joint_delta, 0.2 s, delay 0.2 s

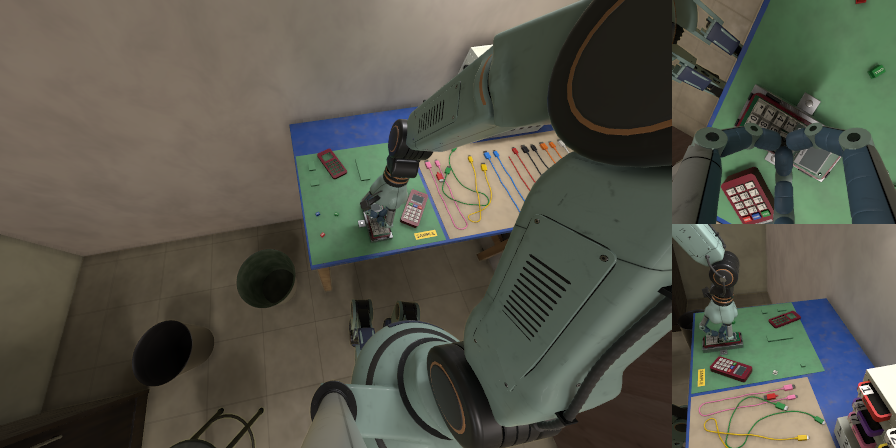R joints -12 17 122 9 43 -9, 318 106 39, -21 10 -97, 95 24 -19, 7, tips 0 -12 132, 10 6 133, -10 5 133. Torso joints 217. Base. Camera 35 213 619, 41 2 -91, 5 -100 0

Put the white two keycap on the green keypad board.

R499506500498492501493t500503497i495497496m505497496 B500500500
